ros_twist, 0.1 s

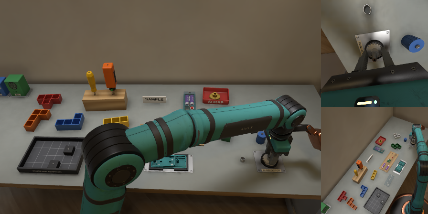R 759 186 33, 0 0 -100, 17 99 0, 38. Base. Camera 308 -332 846, 9 73 -68, 98 -17 -5

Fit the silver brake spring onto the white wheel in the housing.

twist: {linear: {x: 0.006, y: -0.001, z: 0.063}, angular: {x: -0.02, y: -0.01, z: 0.00}}
gripper: {position: 0.038}
cmd_vel: {linear: {x: 0.000, y: 0.000}, angular: {z: 0.00}}
